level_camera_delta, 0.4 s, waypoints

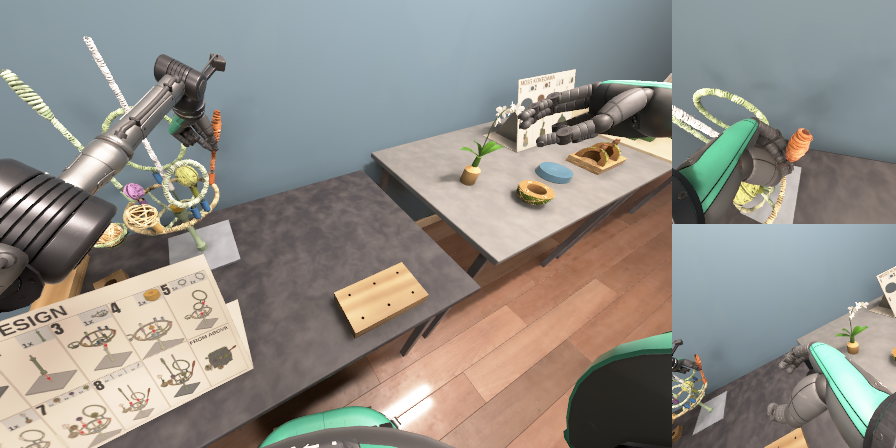R 308 156 357, -83 54 15, 17 0 99, 53, tips 15 13 124, 24 81 125, 7 81 125, -10 40 66, -21 39 59. L -328 317 596, 18 95 24, 88 -5 -46, 0, tips 15 -40 124, 25 -59 126, 6 -47 123, -10 -43 56, -22 -42 51. Base. Head -10 42. Camera 642, 1 72 70, 100 -1 0

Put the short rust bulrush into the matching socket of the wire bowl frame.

R500500500500500500501t500500500i500500500m500500500r500500500l500500500 L497500502t501491497i498509497m500500500r500500500l500500500
